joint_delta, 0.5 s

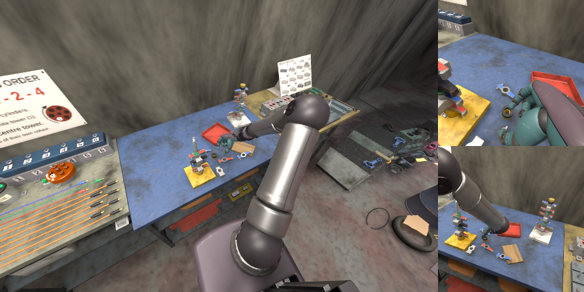R joints 46 50 25 94 44 41 -74, 549 -77 961, -16 47 -87, 95 33 0, 24, tips 15 20 124, 15 74 125, 6 44 74, -10 40 66, -21 39 59. Torso joints 754. Base. Head -19 48. Camera 17 126 1637, 63 -22 -75, -33 -94 0

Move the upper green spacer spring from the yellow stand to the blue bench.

R442367515494457605616500t500500500i500500500m500500500l500500500 E500500
